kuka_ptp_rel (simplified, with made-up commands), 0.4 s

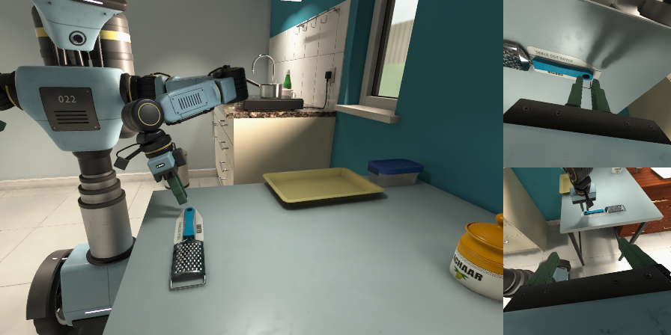R joints 54 27 -27 113 -87 85 -26, 412 -40 229, 4 85 -53, 99 2 10, 110. L joints 102 55 -110 111 -99 93 -35, 423 336 50, 1 32 -95, -100 -1 -2, 17. Torso joints 126. Camera 1000 380 328, -92 21 -34, 21 98 2

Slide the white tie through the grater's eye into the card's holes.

L: PTP_REL {A1 0.09, A2 -1.27, A3 -1.22, A4 1.12, A5 -1.90, A6 2.75, A7 1.72}
L: GRIP(13.1)
